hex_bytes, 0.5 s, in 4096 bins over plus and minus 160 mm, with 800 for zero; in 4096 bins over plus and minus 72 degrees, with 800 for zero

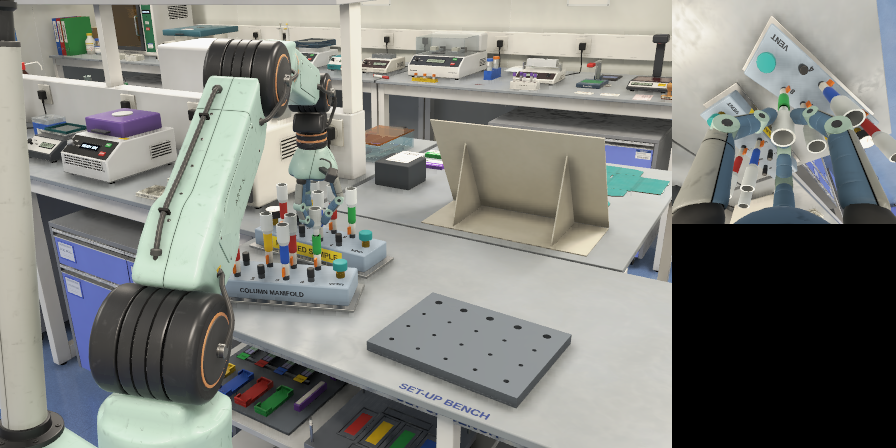R -59 471 1230, -1 100 1, -100 -1 10, 18, tips 0 -17 146, 14 9 146, -15 9 147. Base. Camera 635, -1 37 93, 100 4 0

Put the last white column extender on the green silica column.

802800889800800800F9D800800800800800800800800800800800800
